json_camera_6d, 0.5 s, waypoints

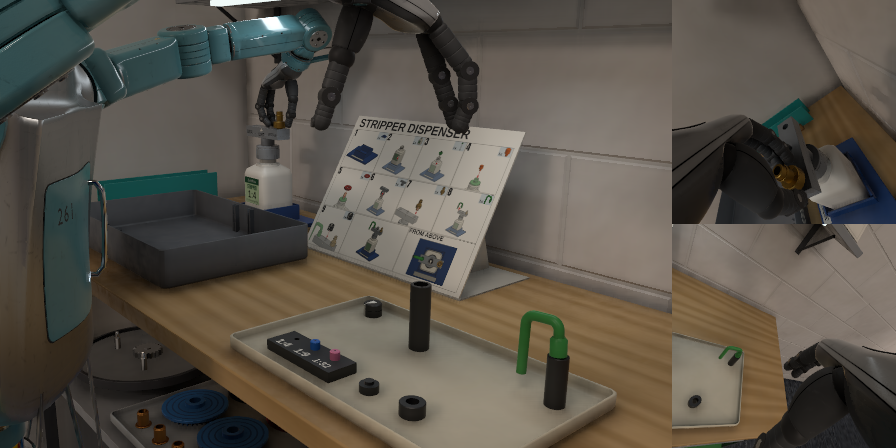R 46 -93 591, -1 97 23, 100 -2 10, 96, tips 15 -12 123, 21 106 124, 4 106 125. L -127 -232 1545, -1 97 23, 81 14 -57, 35, tips 15 -22 125, 23 -72 125, 6 -72 126. Base. Camera 381, 1 -97 -23
{"right": {"position": [0.046, -0.093, 0.591], "rotation": [-0.099, -0.232, 0.968, 0.995, -0.017, 0.098], "gripper": 0.096, "thumb": [0.015, -0.012, 0.123], "index": [0.021, 0.106, 0.124], "middle": [0.004, 0.106, 0.125]}, "left": {"position": [-0.127, -0.232, 1.545], "rotation": [0.584, -0.182, 0.791, 0.811, 0.140, -0.567], "gripper": 0.035, "thumb": [0.015, -0.022, 0.125], "index": [0.023, -0.072, 0.125], "middle": [0.006, -0.072, 0.126]}, "base": [0.000, 0.000, 0.000]}

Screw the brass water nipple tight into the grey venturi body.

{"right": {"position": [0.046, -0.093, 0.591], "rotation": [-0.099, -0.232, 0.968, 0.995, -0.017, 0.098], "gripper": 0.096, "thumb": [0.015, -0.012, 0.123], "index": [0.021, 0.106, 0.124], "middle": [0.004, 0.106, 0.125]}, "left": {"position": [-0.126, -0.233, 1.545], "rotation": [0.590, -0.180, 0.787, 0.807, 0.143, -0.573], "gripper": 0.016, "thumb": [0.015, -0.033, 0.125], "index": [0.024, -0.063, 0.125], "middle": [0.007, -0.062, 0.126]}, "base": [0.000, 0.001, 0.000]}
